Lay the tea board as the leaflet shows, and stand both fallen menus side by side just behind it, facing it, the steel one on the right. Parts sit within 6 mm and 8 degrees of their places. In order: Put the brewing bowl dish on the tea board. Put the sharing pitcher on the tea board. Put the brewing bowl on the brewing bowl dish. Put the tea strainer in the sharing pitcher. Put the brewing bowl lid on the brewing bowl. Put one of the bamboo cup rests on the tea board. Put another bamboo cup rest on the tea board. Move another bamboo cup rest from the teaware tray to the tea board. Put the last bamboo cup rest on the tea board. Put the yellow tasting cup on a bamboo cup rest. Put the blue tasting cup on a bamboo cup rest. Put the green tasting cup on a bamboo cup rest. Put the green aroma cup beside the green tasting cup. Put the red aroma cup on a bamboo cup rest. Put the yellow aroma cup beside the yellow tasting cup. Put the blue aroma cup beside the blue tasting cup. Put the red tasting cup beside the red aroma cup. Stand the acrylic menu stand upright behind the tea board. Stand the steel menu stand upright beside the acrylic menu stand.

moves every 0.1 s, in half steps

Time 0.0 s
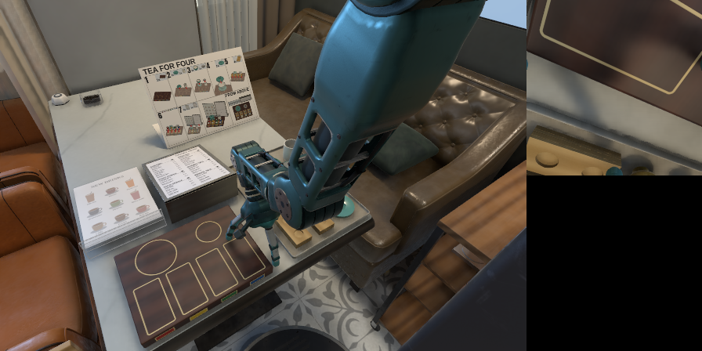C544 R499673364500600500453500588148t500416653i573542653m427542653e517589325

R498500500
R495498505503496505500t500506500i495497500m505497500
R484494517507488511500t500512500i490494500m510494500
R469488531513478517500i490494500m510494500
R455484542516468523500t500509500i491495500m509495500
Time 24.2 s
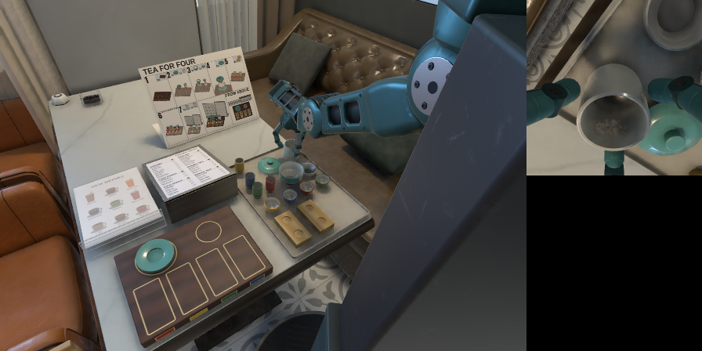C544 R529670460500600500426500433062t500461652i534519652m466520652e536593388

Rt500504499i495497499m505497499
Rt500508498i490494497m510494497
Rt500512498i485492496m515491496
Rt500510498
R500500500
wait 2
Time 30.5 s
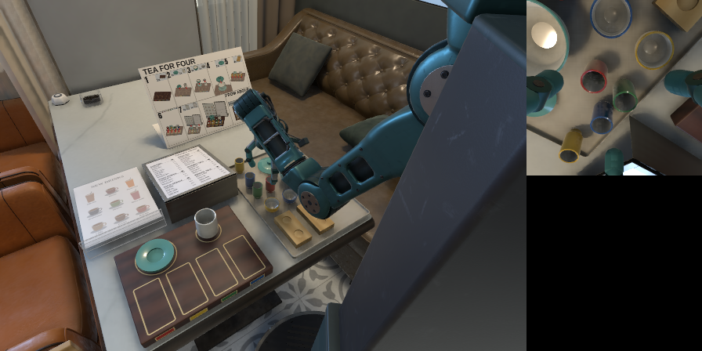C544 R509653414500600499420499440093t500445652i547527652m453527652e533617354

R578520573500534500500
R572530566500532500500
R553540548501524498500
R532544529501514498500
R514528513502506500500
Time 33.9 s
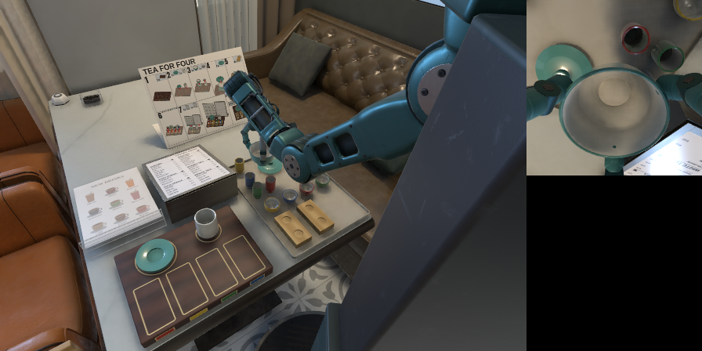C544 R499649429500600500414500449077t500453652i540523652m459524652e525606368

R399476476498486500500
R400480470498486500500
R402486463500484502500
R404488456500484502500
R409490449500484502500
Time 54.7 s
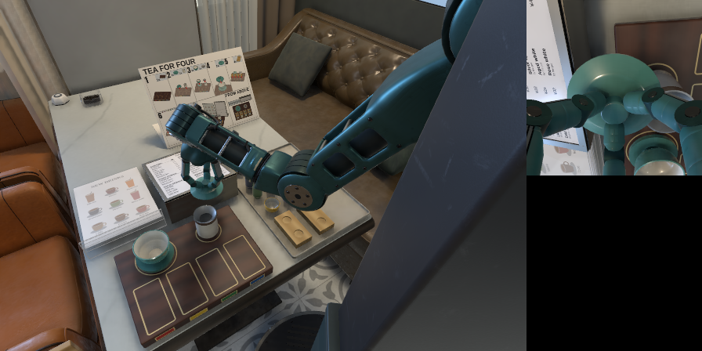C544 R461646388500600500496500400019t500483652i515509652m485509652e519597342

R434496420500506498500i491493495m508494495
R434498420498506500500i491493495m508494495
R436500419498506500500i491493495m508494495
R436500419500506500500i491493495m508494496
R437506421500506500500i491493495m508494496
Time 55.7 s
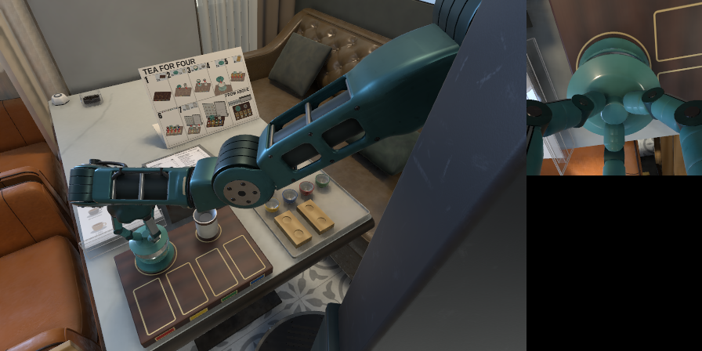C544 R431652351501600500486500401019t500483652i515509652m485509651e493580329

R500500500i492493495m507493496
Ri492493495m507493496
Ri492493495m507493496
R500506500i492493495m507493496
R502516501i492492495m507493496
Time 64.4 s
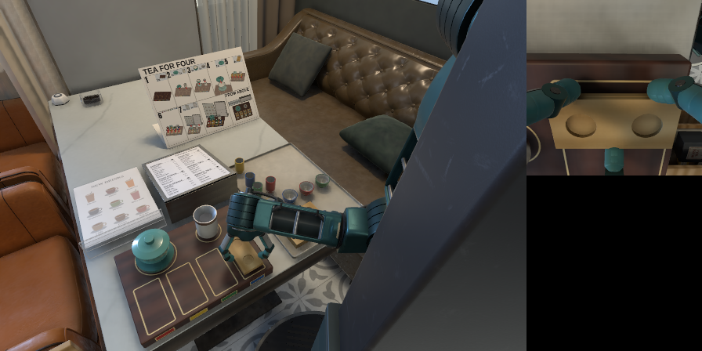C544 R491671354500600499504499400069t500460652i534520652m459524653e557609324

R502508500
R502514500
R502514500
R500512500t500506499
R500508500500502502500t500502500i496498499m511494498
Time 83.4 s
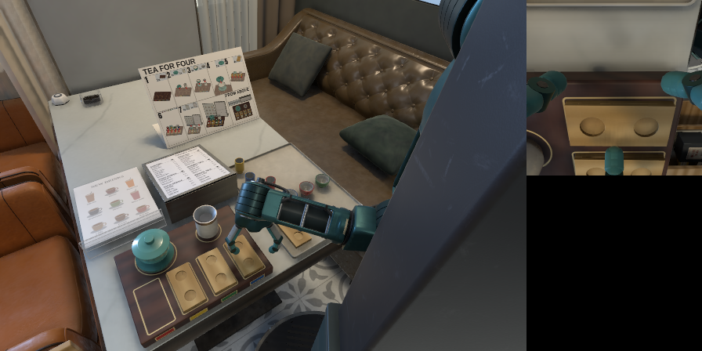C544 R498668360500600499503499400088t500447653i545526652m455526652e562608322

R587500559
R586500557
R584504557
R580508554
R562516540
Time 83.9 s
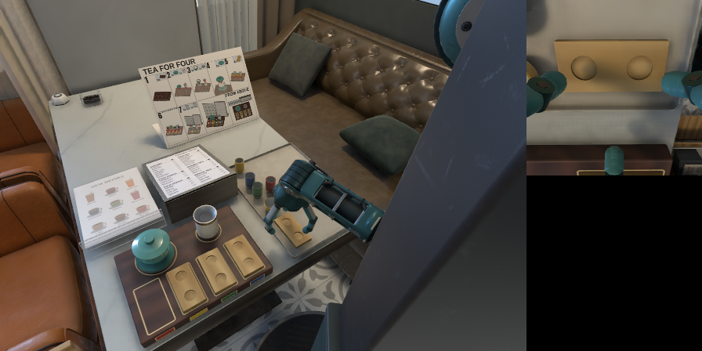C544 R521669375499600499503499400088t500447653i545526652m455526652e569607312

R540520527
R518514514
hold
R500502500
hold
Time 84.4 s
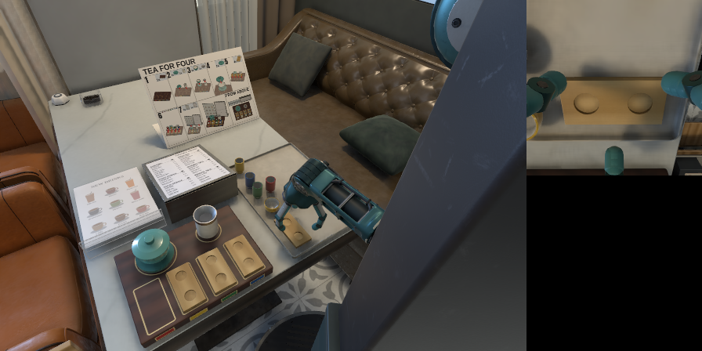C544 R527672379500600499503499400088t500447653i545526652m455526652e568607310

R500504500
R498520500
R498536500
R500538500
R500532500
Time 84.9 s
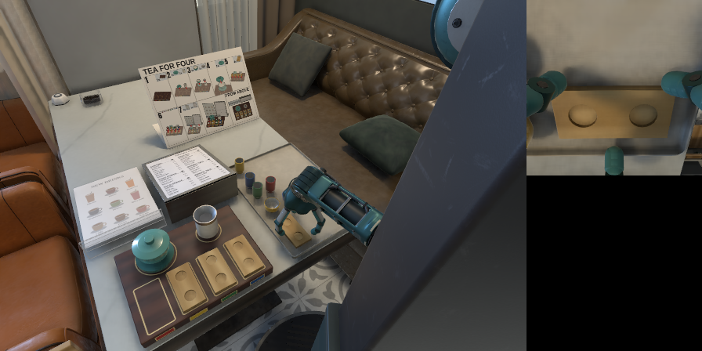C544 R527678379500600499503499400088t500447653i545526652m455526652e567607311

R500520500502500500500
hold
hold
Rt500505500i495497500m505497500
Rt500511500i490494500m510494500
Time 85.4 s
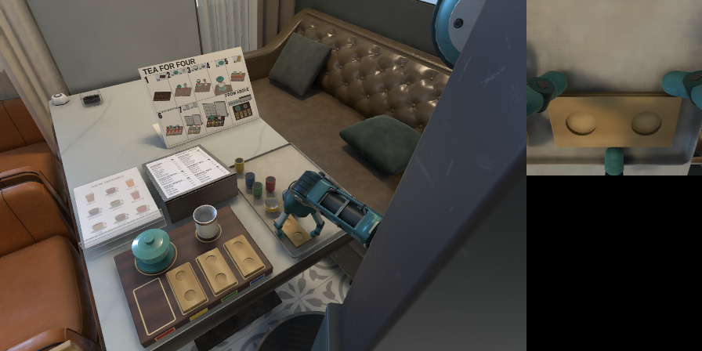C544 R526680379500600500504500400088t500448653i545526652m455526652e567607311

Rt500512499
Rt500506499i490494500m510494500
Ri497499500m504498500
Rt500503499i494497499m509495499
Rt500507499i491495498m513493498
hold
Rt500509499i490495498m514492498
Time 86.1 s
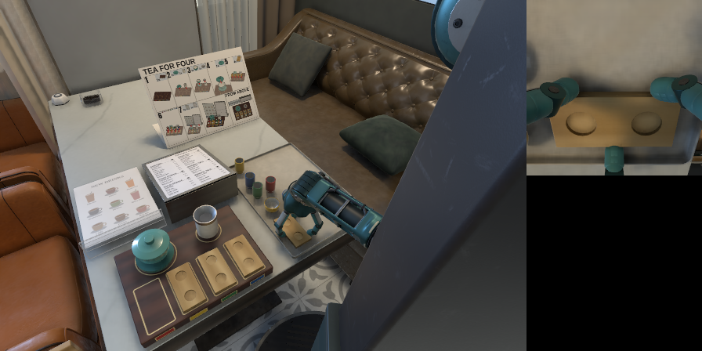C544 R526680379500600500504500400071t500459652i536521652m459524652e567607311

hold
Rt500507499i491496499
Ri492497499
Ri492497499
R498492499i492497499
R495472495i492498499
R478456485i492498498
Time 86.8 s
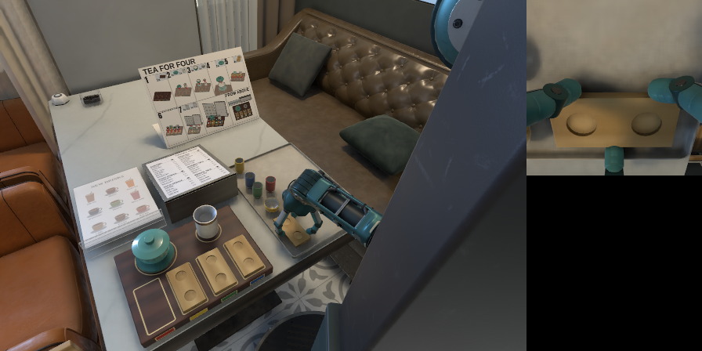C544 R526678379500600500503500400069t500460652i535520652m459524653e568607311

R450450467i492499498m515491497
R431456455i492499498
R421468450i492500499
R416480445i492500499
R414486443i492500499m514491497
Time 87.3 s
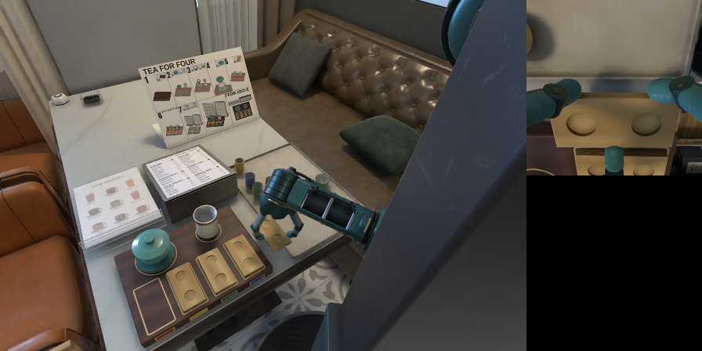C544 R508668367500600501503501400069t500460652i535520652m459524653e567608319

R414492443i492500499m514491497
R414494443i492501499m514490497
R414496443t499505499i492501499m514490497
R414496443i492501499m514490497
R414498443i492501499m514490497
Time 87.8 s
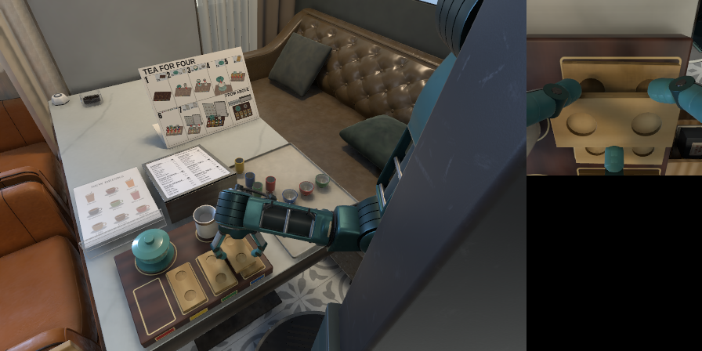C544 R484666351500600501503501400069t500460652i535520652m459524653e550608325

R416500443i492502499m514490497
R416500443i492502499m514490497
R416498443i492502499m514490497
R416498445i492502499m514490497
R414500445i492502499m514490497
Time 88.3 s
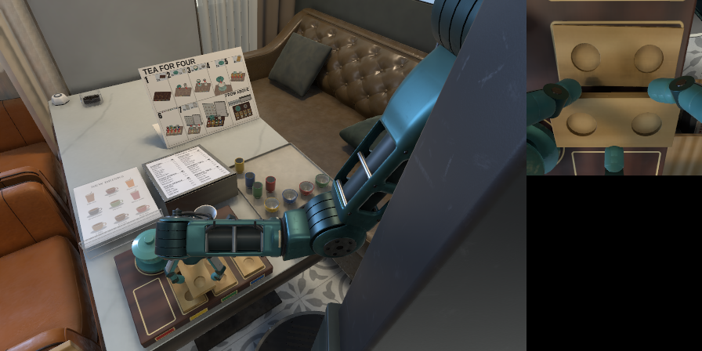C544 R461666336501600501503501400069t500460652i535520652m459524653e527603322

R416502445i492502499m514490497
R418506446498502500500i492502499m514490497
R431514454i492502499m514490497
R452522467i492502499m514490497
R475520484i492502499m514490497
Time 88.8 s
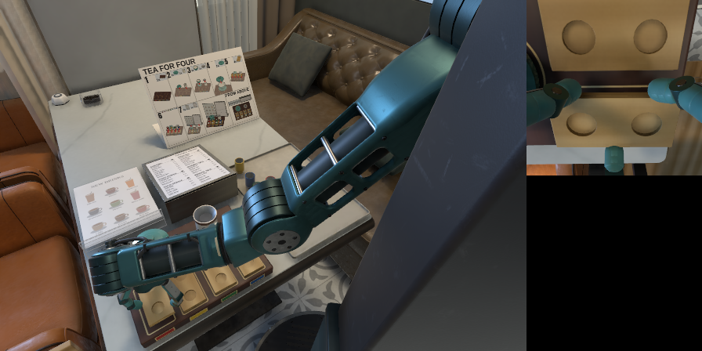C544 R442669323501600500502500400069t500460652i535520652m459524653e503589315

R492510494i492502499m514490497
Ri492502499m514490497
Ri492502499m514490497
Ri492502499m514489497
R500504502500500502500i492502499m514489497
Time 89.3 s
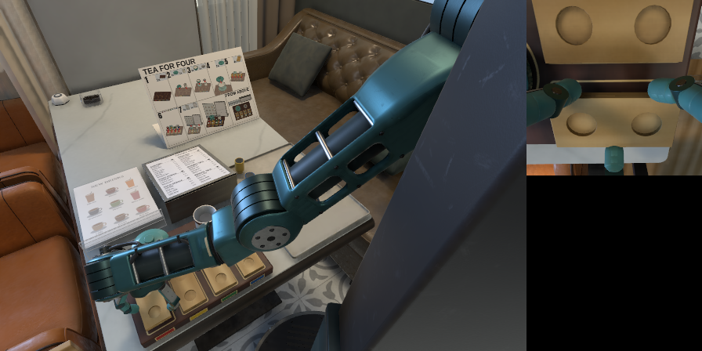C544 R441670322500600500502500400069t500460652i535520652m459524653e500586314

R502512501i492502499m514489497
R502516500i492502499m514489497
R502514500i492502499m514489497
R500508500t500502500i496501500m507495499
R500504500t500499500i499500500m500500501
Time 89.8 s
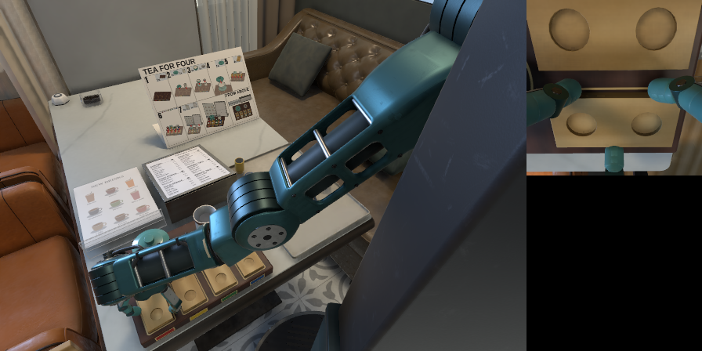C544 R441674322500600500503500400069t500460652i535520652m459524653e499585314

Ri501500500m499501500
Rt500499500i501501500m498501500
Rt500498500i502501500m498501500
R500502500500500500500t500497500i503502500m498501500
Rt500489500i509505500m493504500
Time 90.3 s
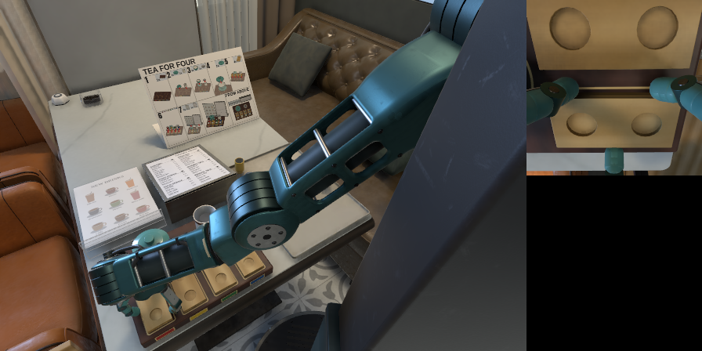C544 R441674322499600500503500400074t500457652i537521652m457525653e499585314

Rt500489500i511506500m492505500
Rt500493500i511507500m491505500
Ri509505500
Ri507504500
Ri505503501
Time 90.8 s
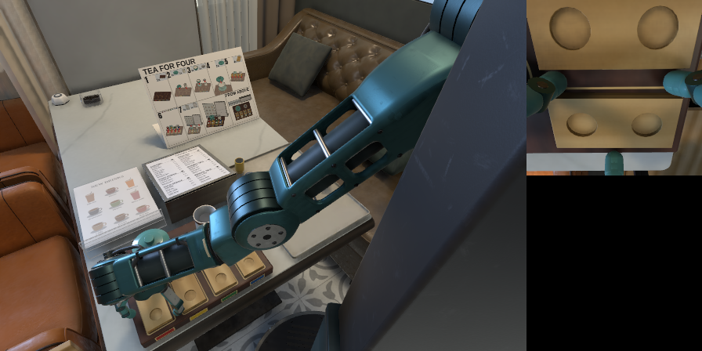C544 R441674322499600500503500400094t500448652i547527652m449530653e499585314

hold
Ri502501501
Ri501501501m503498500
Ri500500501m505497500
Rm507496500
Ri499500500m506497500
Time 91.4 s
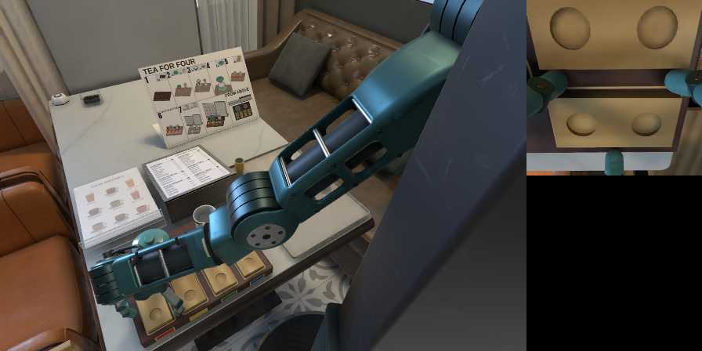C544 R441674322500600500503500400092t500448652i548528653m451528653e499585314

R500492500i499499500
R500468502
R506444507t500504500i497498500m503498500
R517426520500504500500t500510500i492496500m508496500
R531418533500506500500t500512500i490494500m510494500
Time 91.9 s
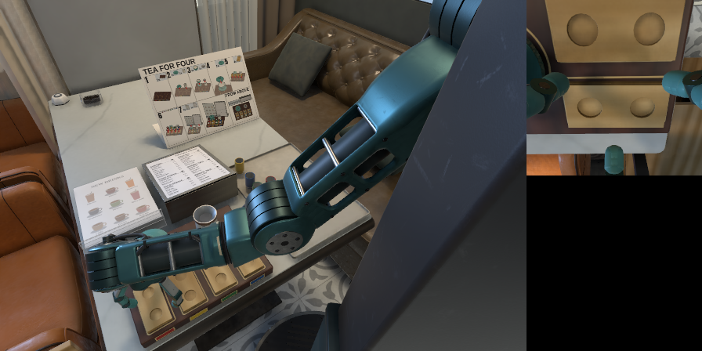C544 R442663324499600500501500400083t500452652i545526653m457525653e507592316

R551432553500508500500t500512500i490494500m510494500
R565456570500510498500t500505500i490494500m504497500
R571478579500514498500t500504500i495497500m505497500
R574492582500514498500t500501500i499499500m501500500
R575498584501514498500t500505499i496498499m506497499
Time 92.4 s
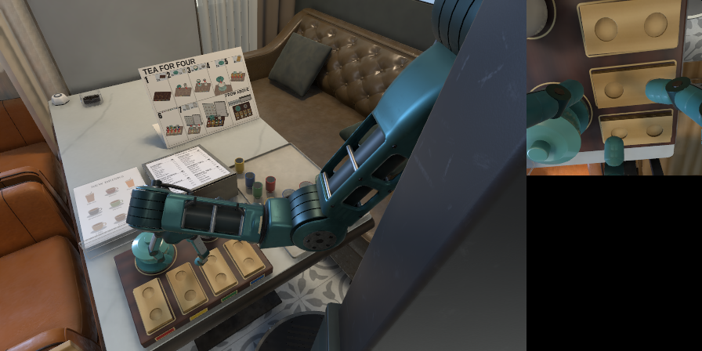C544 R459652342499600499491499400060t500463652i533519653m467519653e524602324

R574500582502514500500t500501500i498499500m502499500
R574500582502514500500t500503500i495497499m505497499
R576500582501512498500t500499500i499500500m500500501
R574502582501512498500t500499500m499500500
R574502580500514500500
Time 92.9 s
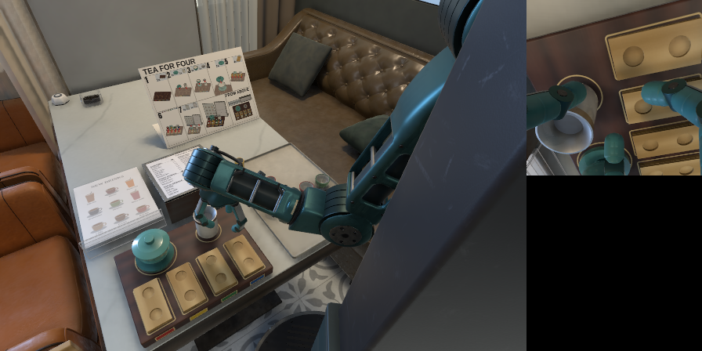C544 R480652365500600500479499402054t500464652i530517652m470518653e538606329

R574504580500514500500
R574510580501514498500
R574516580501514498500
R571524579502512500500
R566540574502512500500
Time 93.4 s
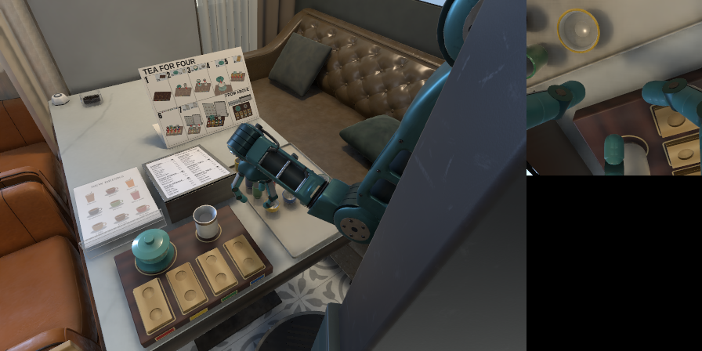C544 R500655387500600499466499406055t500464652i531518652m469518652e546607332

R560552565502510500500
R540558544502508500500
R520556522
R506534509
hold
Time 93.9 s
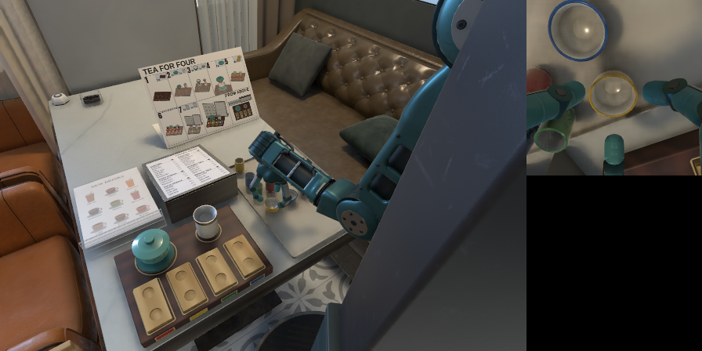C544 R509668397500600499461499408055t500464652i531518652m469518652e548608333

R498500500502500500500
hold
R500504500
R500522500
R500538500
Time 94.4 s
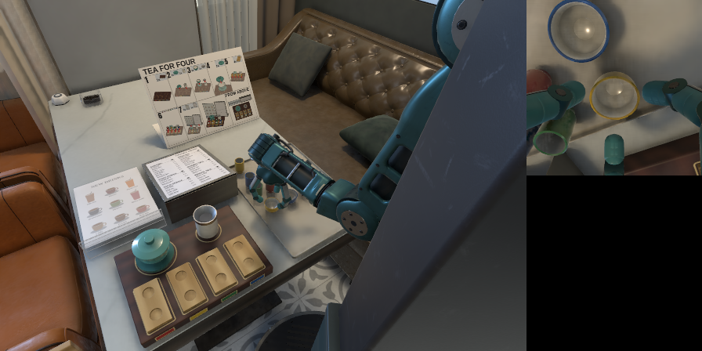C544 R509671397500600500461500408055t500464652i531518652m469518652e548607333

R500538500
R500530500
R500518500
hold
hold
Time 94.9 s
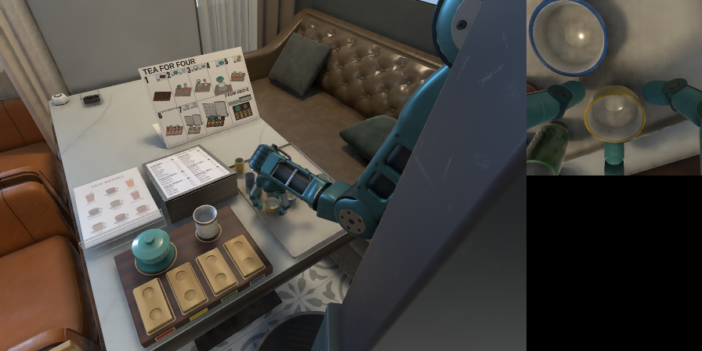C544 R509677397500600500461500408055t500464652i531518652m469518652e547607334

Rt500503500i497498500m503498500
Rt500508500i496498500m508496500
Rt500510500i496498500m509495500
Rt500504500i496498500m504498500
Rt500499500i496498500m501500500
Rt500503499i496498499m504498499
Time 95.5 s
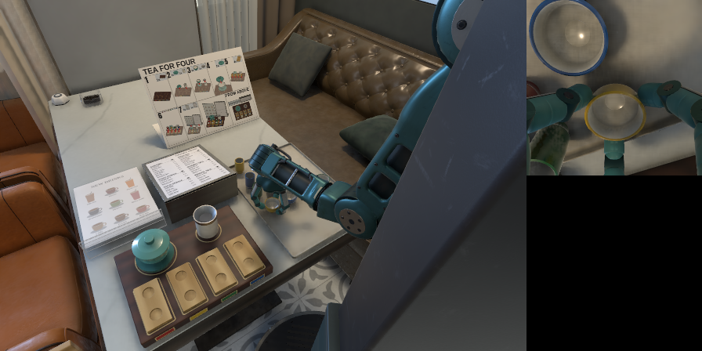C544 R509677397500600500461500408044t500470653i527515653m474515653e547607334

Rt500507498i493496497m509495497
Rt500510497i490494496m512493495
hold
Ri490494496
hold
hold
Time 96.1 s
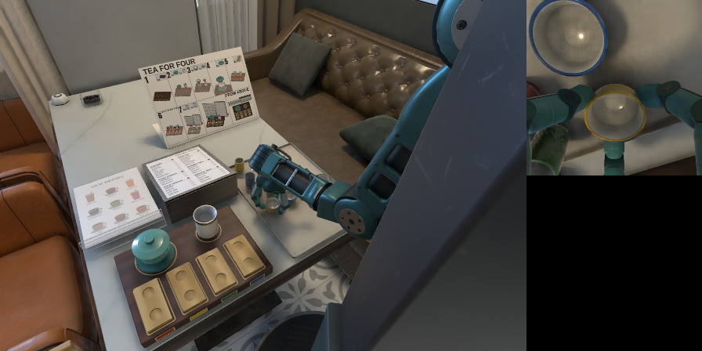C544 R509677397500600500461500408041t500472652i526515652m476514652e547607334

R496478493
R488456484500496500500
R471454458500490500500
R454460433500486500500
R443470420500484500500
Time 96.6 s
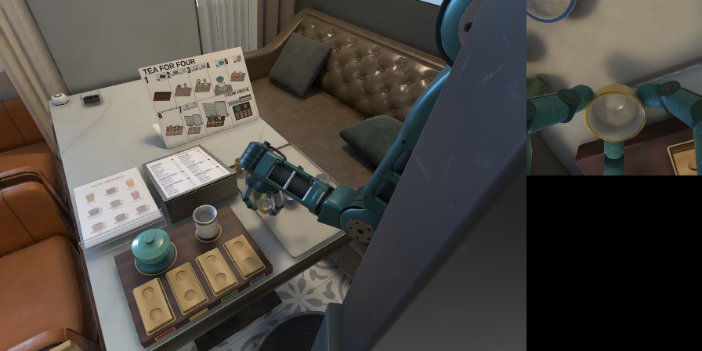C544 R502667386500600501468501405041t500472652i526515652m476514652e549608330

R439480414500482500500
R439488412498482500500
R439494412498482500500
R437496413498482500500
R437498413498482500500
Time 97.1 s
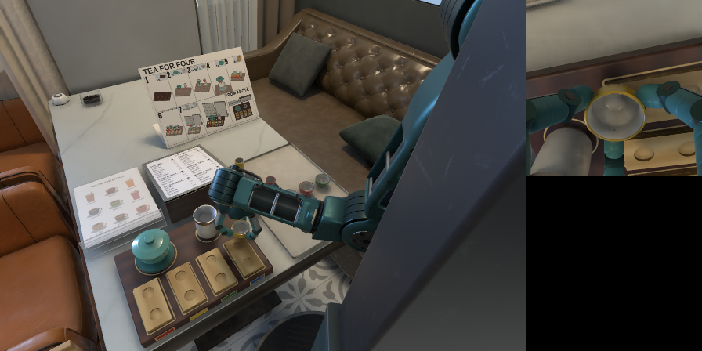C544 R485664363500600501485501401041t500472652i526515652m476514652e547608327

R437500413498482500500
R436500411498482500500
R438500410498482500500
R439500412498482500500
R439500414498482500500
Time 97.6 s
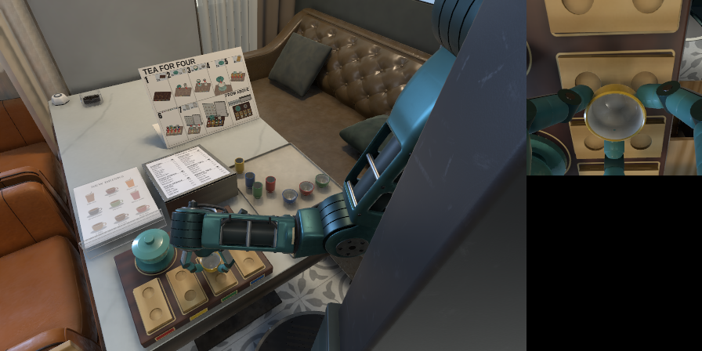C544 R468665338500600501502501400041t500472652i526515652m476514652e536606323

R440500418498482500500
R452500432498484500500
R465500449498490500500
R482500471498494500500
R494498491
